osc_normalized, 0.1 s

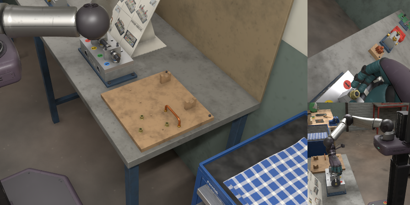R 505 176 117, 1 -1 -100, -26 96 -1, 20, tips 15 29 124, 25 64 125, 7 64 125, -10 40 66, -21 39 59. Base. Camera -13 -1066 971, 41 60 -69, 84 -54 3

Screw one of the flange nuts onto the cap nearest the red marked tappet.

[-0.001, 0.006, 0.002, -0.001, -0.007, 0.342, 0.58, 0.000, 0.000, 0.000, 0.000, 0.000, 0.000, 0.000, 0.000, 0.000, 0.000, 0.000, 0.000, 0.000, 0.000, 0.000, 0.002, -0.002, -0.001]
